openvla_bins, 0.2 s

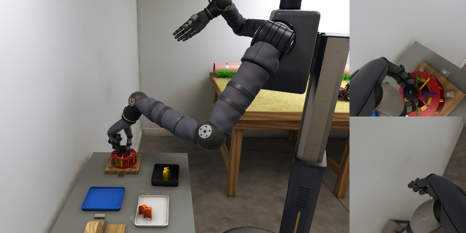R 26 -387 1263, -72 62 -30, -36 3 93, 96, tips 15 -12 123, 21 106 124, 4 106 125, -13 107 122, -28 104 102. L -207 123 1120, 9 94 33, 95 1 -31, 23, tips 15 -27 124, 24 -66 126, 6 -64 125, -10 -42 56, -22 -42 51. Camera 1468, 2 -93 -37

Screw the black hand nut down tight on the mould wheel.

128 128 128 128 128 128 255 128 128 128 128 128 128 128 128 128 128 128 128 128 128 128 128 128 129 127 206 159 22 127 128 129 128 128 128 128 127 128 128 128 128 128 128 128
